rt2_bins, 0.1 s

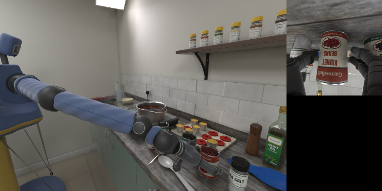R 231 -1435 56, 61 -55 -57, 67 74 0, 87, tips 0 -56 177, 15 54 178, -15 54 178. Base. Camera -324 -1437 468, 85 48 -22, 49 -87 -3

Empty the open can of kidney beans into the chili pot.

0 128 129 129 128 128 128 108 128 128 128 128 128 128 128 128 128 128 128 128
